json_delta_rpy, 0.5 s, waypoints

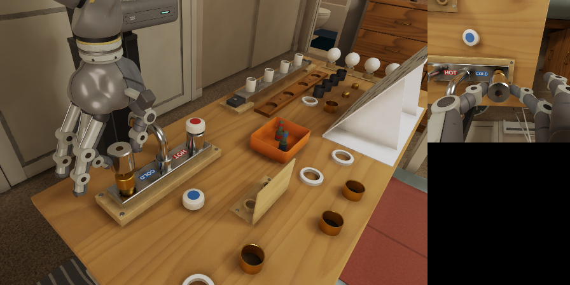R 563 -347 137, 0 0 -100, 3 -100 0, 39, tips 0 -33 175, 30 95 176, 0 30 177, -30 95 176. Base. Camera 956 -540 468, -53 61 -60, 73 68 4

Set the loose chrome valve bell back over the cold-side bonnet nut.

{"arm": {"position": {"x": -0.1, "y": 0.2, "z": -44.4}, "rotation": {"roll": -0.1, "pitch": -0.2, "yaw": 0.0}, "grip": 0.16, "thumb": {"thumb_x": 0.0, "thumb_y": 10.7, "thumb_z": -2.6}, "index": {"index_x": 0.0, "index_y": 0.9, "index_z": -0.2}, "middle": {"middle_x": 0.0, "middle_y": -16.4, "middle_z": -4.6}, "ring": {"ring_x": 0.0, "ring_y": 0.0, "ring_z": -0.2}}}
